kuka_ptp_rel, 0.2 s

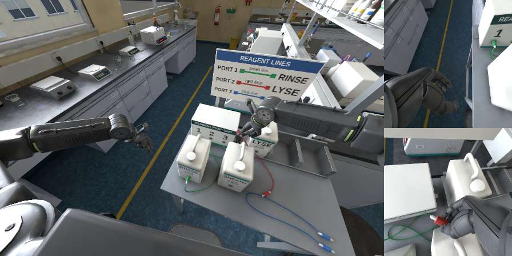R joints 93 40 -108 94 82 -64 118, 556 -137 204, -11 56 -82, 51 -68 -53, 9, tips 13 29 104, 21 50 106, 6 49 105, -9 36 47, -18 35 43. L joints 74 78 -97 121 68 -57 85, 407 273 162, -27 -47 -84, -78 -40 48, 28, tips 13 -19 104, 20 -60 105, 5 -60 105, -9 -34 55, -18 -34 49. Torso joints 868. Base. Camera 131 16 686, 65 13 -75, 20 -98 0

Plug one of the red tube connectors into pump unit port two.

R: PTP_REL {A1 -0.69, A2 -5.58, A3 0.87, A4 -3.96, A5 2.19, A6 -2.88, A7 5.54}
R: GRIP(0.0)
L: PTP_REL {A1 -0.09, A2 -0.04, A3 -0.04, A4 -0.04, A5 -0.11, A6 0.10, A7 0.05}
L: GRIP(28.6)
